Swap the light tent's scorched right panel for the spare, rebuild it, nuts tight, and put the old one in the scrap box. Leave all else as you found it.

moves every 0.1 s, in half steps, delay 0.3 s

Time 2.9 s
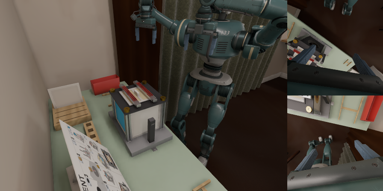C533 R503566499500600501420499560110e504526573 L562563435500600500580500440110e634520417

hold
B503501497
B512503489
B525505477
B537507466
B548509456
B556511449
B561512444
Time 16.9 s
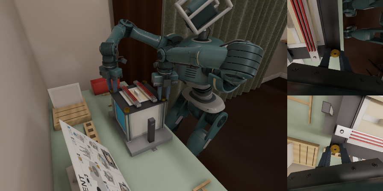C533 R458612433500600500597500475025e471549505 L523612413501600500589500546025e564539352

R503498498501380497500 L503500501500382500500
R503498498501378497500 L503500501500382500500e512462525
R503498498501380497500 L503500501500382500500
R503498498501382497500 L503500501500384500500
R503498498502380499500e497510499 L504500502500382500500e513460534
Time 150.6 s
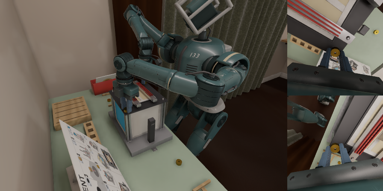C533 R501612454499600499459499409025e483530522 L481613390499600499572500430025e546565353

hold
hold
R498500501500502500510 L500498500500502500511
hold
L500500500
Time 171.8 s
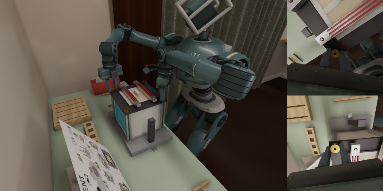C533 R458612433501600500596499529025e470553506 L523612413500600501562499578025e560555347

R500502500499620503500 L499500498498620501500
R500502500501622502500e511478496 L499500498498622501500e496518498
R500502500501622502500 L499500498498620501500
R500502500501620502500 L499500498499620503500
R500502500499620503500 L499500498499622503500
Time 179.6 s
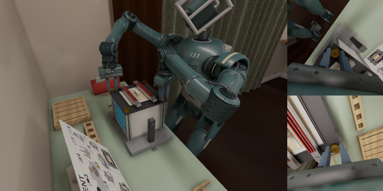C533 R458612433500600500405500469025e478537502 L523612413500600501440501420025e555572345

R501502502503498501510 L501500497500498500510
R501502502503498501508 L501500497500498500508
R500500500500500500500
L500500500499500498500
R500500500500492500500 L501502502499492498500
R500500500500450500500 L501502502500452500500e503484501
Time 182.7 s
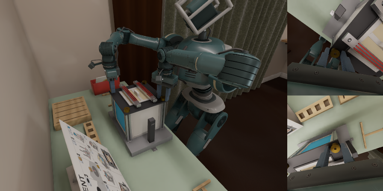C533 R458612433500600500449500586033e468560506 L523613414500600501410500543034e562545350

R500500500 L499500498500496500500
R500500500500508500500 L499500498500508500500
R500500500498548501500 L499500498500548500500
R500500500498592501500e504486502 L499500498498592501500
R500500500498612501500 L499500498498614501500
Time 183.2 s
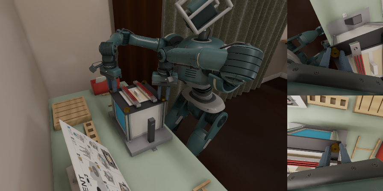C533 R458612433500600501426500568025e467561506 L523613413500600501401500513025e564543350

R502500499500616500500 L499500498498618501500
R502500499498620501500 L499500498498618501500e492522493
R502500499498620501500 L499500498498616501500
R502502499498618501500 L499500498498618501500
R502502499498618501500e506480499 L497500499498618501500
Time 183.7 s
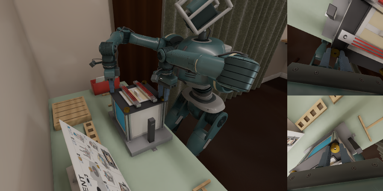C533 R458612433500600500514500599025e468557506 L523613413500600501454499589025e562550348

R502502499498618501500 L497500499498616501500
R500502500498618501500 L498500501499616503500e495518496
R500502500498618501500 L498500501499616503500
R500502500499620503500 L498500501499618503500
R500502500499620503500 L498500501498618501500
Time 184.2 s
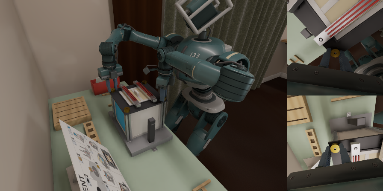C533 R458612433501600501594499533025e470553506 L523613412501600501556499583025e560556346

R500502500499610503500 L500500500498608501500e495516499
R500502500499570503500 L500500500499570503500
R500502500501524502500
R500502500501504502500
hold
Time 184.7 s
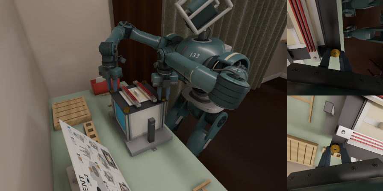C533 R458612433501600500581499442025e471550506 L523613412501600500600499502025e558561346

hold
R500502500501504502500 L501500502500506500500
R500502500500534500500 L500500500500536500500
R500500500500566500500 L500500500501568502500
R500500500500580500500 L500500500501582502500
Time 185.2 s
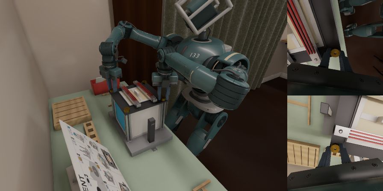C533 R458612433500600500580500440025e471550506 L523613412501600500600499501025e558561346

R500500500500582500500 L500500500498580501500
R500500500500566500500 L500500500498564501500
R500500500501548502500 L500500500501548502500
R500500500501538502500 L500500500501538502500
R500500500501538502500 L500500500501536502500
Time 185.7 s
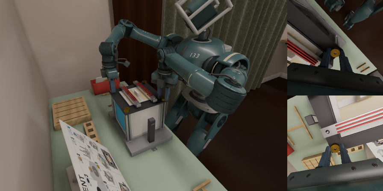C533 R458612433501600500527500404025e472548505 L523613412500600500580500440025e557565346

R500500500500538500500 L500500500501536502500
R500500500500538500500 L500500500501536502500
R500500500500538500500 L500500500501536502500
R500500500498538501500 L500500500500538500500
R500500500498538501500 L500500500500538500500
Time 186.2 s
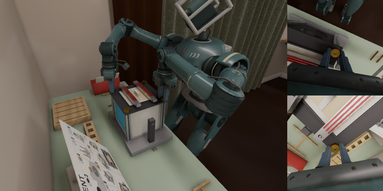C533 R458612433501600500492500400025e473546505 L523613413500600501555501417025e556567345

R498500501500536500500 L500500500500536500500
R498498501500522500500 L500500500500522500500
R500498500500510500500 L500500500500510500500
hold
hold
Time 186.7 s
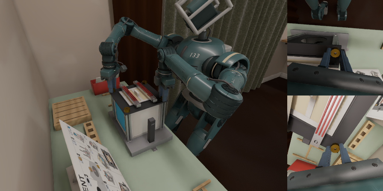C533 R458612433501600500464500407025e473545505 L523613413500600501530501404025e556569345

R500498500501504502511 L500500500500504500511
hold
R500500500500502500500
hold
R500488500 L500492500
R500466500 L500478500
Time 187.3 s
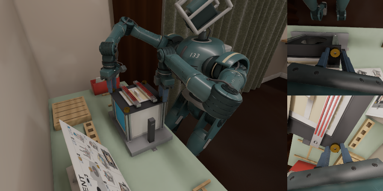C533 R458612433500600500463500407036e473545505 L523613413500600501528501404036e556569345

R506446515500500500514 L502460496501500502514
R519436540 L507446492
R531442565 L516444477498500501500
R541462587 L528454456e556466477
R547480600 L537466437e582472466
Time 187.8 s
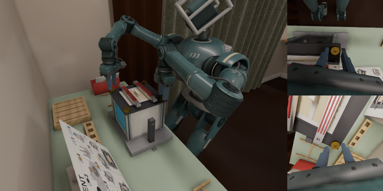C533 R460602436500600500463500407036e475541509 L523605412499600501527502404049e557566345

R549486604 L540474430e588490465
R549486604 L542480429e586508468
R549486604 L541482427e584514474
R549486604 L540484430e581514480
R548486602 L539484436
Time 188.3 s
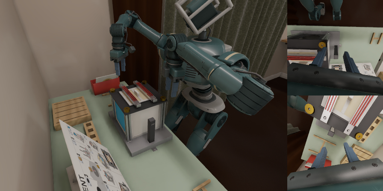C533 R472595462500600499463499407050e481539536 L532596396499600501527502404050e577562338

R543488593 L532486444
R534490575 L524488458
R522494550 L514494473
R509498523 L506498487
hold
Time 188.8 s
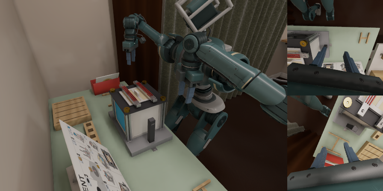C533 R484591486500600499463499407050e490549560 L542592380499600501527502404050e595566334

hold
hold
hold
hold
hold
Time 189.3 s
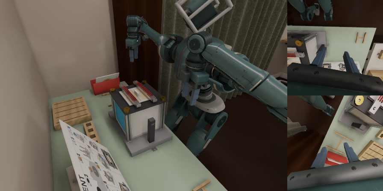C533 R485591489501600499463500407050e491550562 L542591379499600501527501404050e596566334

hold
hold
hold
hold
hold
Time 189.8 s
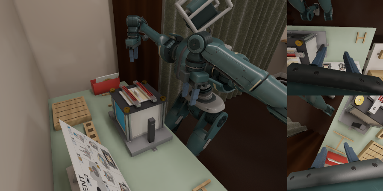C533 R485591489501600499463500407050e491550562 L542591379499600501527501404050e596566334

hold
hold
hold
hold
hold
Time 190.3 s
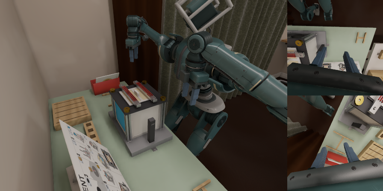C533 R485591489501600499463500407050e491550562 L542591379499600501527501404050e596566334

done
